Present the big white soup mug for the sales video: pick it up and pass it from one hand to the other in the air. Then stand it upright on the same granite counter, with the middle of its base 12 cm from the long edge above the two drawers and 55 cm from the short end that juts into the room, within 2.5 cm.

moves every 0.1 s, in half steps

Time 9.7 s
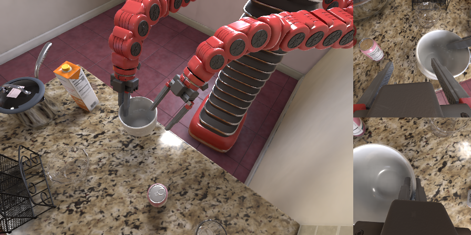C560 R462642331486590459409504540007e499572401 L496624318443572460439496579080e582570360

R482530507501514498500 L534486488
R482528507500514497500 L527484491500502500500
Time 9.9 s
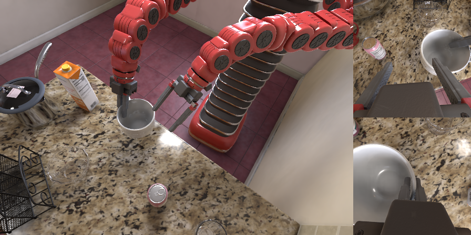C560 R460645332484590460410504544007e499572400 L498624317444572460439496579080e585570359

R484530505500514497500 L531484486
R481548508500518497500 L539490475500500500500e505596516
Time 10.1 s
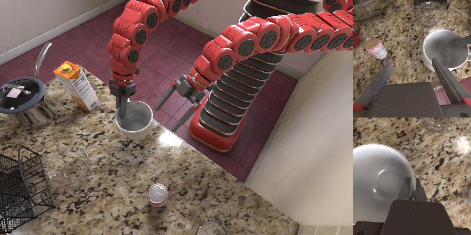C560 R458648332484591461412504547007e499573399 L500622316443572460440496580080e587570359

R480570507501524498500 L547498465e505602519
R481576508500524500500 L541506469e500580520
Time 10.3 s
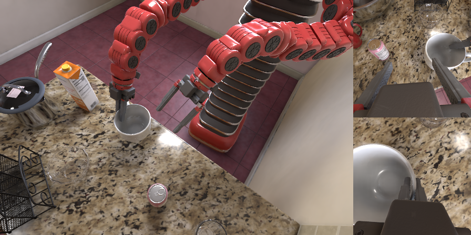C560 R456654332481591462415505553007e499576397 L502621314443572461440496580080e587577360

R487568507500518500500 L538514474e503546510
R495550506498512499500 Le500518503
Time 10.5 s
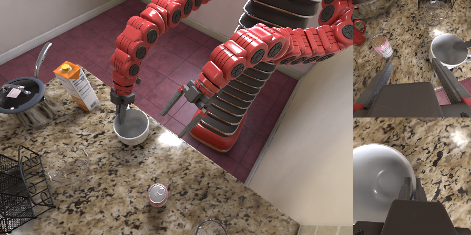C560 R455660332479591464418504557007e499580395 L505623311444573461439496579080e588583361

R499536504498506499500
R502522504
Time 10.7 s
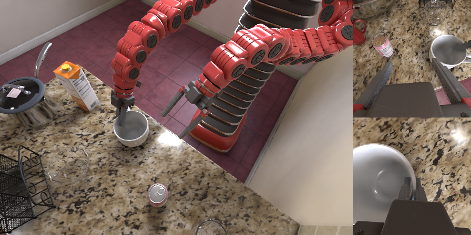C560 R454662332479591464419504558007e500584395 L505623311444573460439496579080e588583362

hold
hold
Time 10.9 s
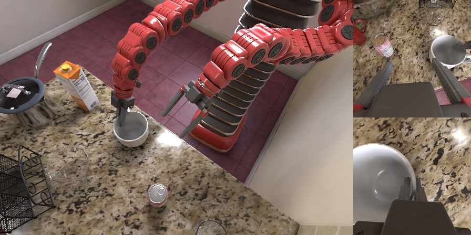C560 R454664333479591463419505559007e500587394 L505623311444573460439496579080e588583362

hold
hold
hold
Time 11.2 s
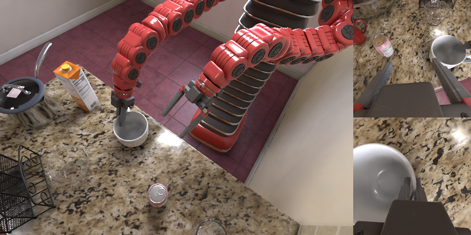C560 R454664333479591464419505559007e500587394 L505623311444573460439496579080e588583361

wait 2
L506496502
hold
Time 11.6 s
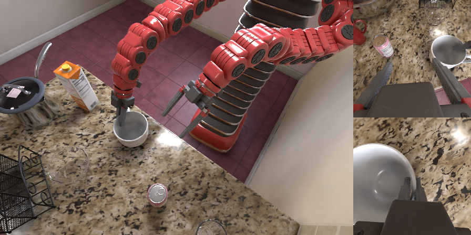C560 R454664333479591464419505559007e500587394 L505623311444572460439496579080e588583361

L506496502
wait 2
R506498502499500502537
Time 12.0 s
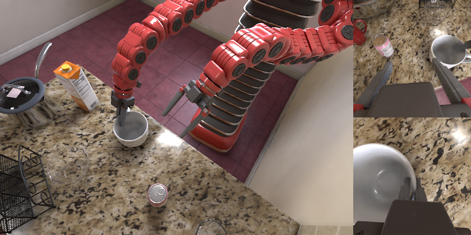C560 R454664333479591464419505559007e500587394 L506622311444572460439496579080e588583362

R508496503
hold
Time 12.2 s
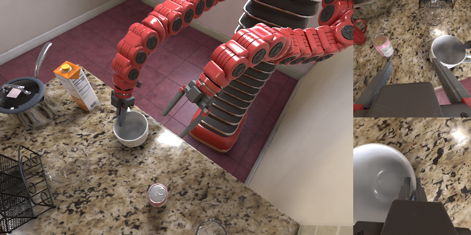C560 R454664333479591463419505559013e500587394 L506622311444572460439496579080e588583362

R506492505
R508482509e498496509 L503496502
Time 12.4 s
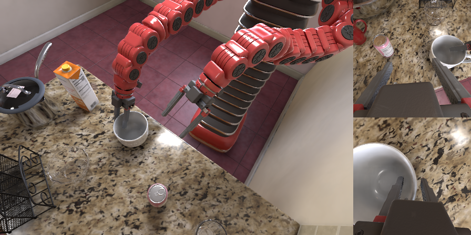C560 R455664333479591463419505559041e500586395 L506622311444573460439496579080e588583362

R512466514
R515442524
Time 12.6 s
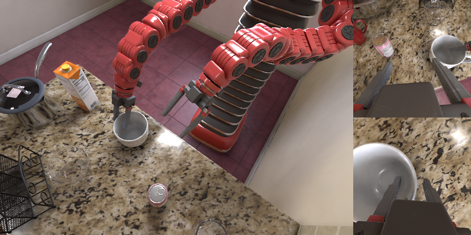C560 R455662333479591463419505559044e500585396 L506622311444573460439496579080e588583362

R520420533500500500536
R524406541
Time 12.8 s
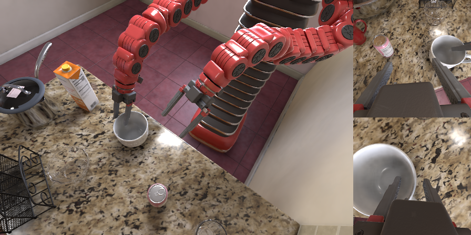C560 R456657335478590463419504559044e500581400 L506622311444573460439496579080e588583362

R527404543
R525414537
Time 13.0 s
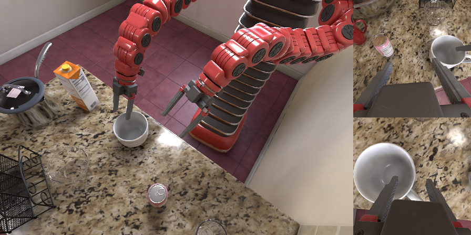C560 R458650338478590464419504559062e500575404 L506622311444573460439496579080e588583362

R519432527
R515456517500498497500
